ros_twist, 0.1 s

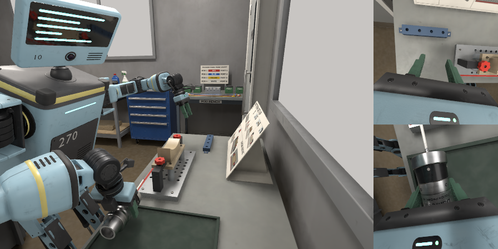R 408 -210 57, 0 31 -95, 100 4 2, 63. L 473 446 190, 37 -7 -93, -17 -99 0, 52. Base. Camera 714 -667 508, -21 93 -32, 98 21 -2

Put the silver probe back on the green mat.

right_twist: {linear: {x: 0.002, y: -0.008, z: -0.091}, angular: {x: 0.07, y: 0.02, z: -0.09}}
right_gripper: {position: 0.053}
left_twist: {linear: {x: 0.000, y: 0.000, z: 0.000}, angular: {x: 0.00, y: 0.00, z: 0.00}}
left_gripper: {position: 0.052}
cmd_vel: {linear: {x: 0.000, y: 0.000}, angular: {z: 0.00}}
